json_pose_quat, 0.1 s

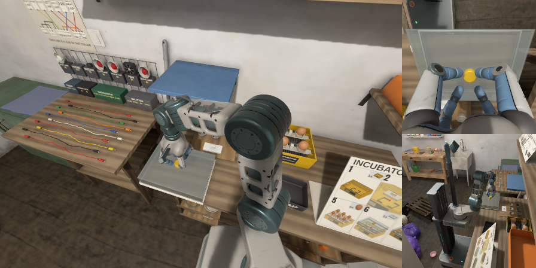R 338 400 965, 0 0 -100, 70 72 0, 42, tips 0 -31 156, 31 0 157, 0 31 156, -31 0 156. Base. Head 18 48. Camera 15 188 1548, 64 21 -74, 31 -95 0
{"arm": {"position": [0.338, 0.400, 0.965], "rotation": [0.000, -0.377, -0.926, 0.001], "gripper": 0.042, "thumb": [0.000, -0.031, 0.156], "index": [0.031, 0.000, 0.157], "middle": [0.000, 0.031, 0.156], "ring": [-0.031, 0.000, 0.156]}, "base": [0.000, 0.000, 0.000], "head": [0.315, 0.839]}

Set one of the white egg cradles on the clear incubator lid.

{"arm": {"position": [0.358, 0.368, 0.988], "rotation": [0.000, -0.377, -0.926, 0.002], "gripper": 0.057, "thumb": [0.000, -0.038, 0.157], "index": [0.038, 0.000, 0.158], "middle": [0.000, 0.038, 0.158], "ring": [-0.039, 0.000, 0.157]}, "head": [0.312, 0.838]}
